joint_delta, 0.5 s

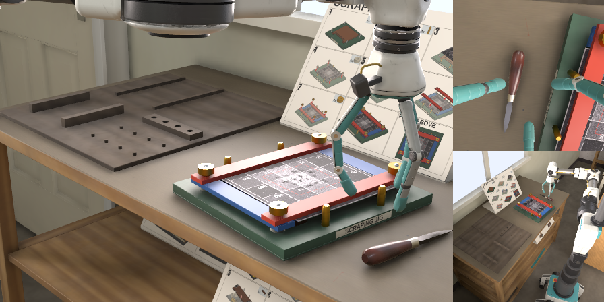R joints 72 96 -77 97 91 -84 -48, 376 -686 92, 0 0 -100, 66 75 0, 73, tips 0 -43 199, 37 22 200, -37 22 199. Torso joints 374. Base. Camera -529 -984 508, 80 49 -36, 52 -85 0

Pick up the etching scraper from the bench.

R537518418485498544286501t500500500i500500500m500500500 B500500500
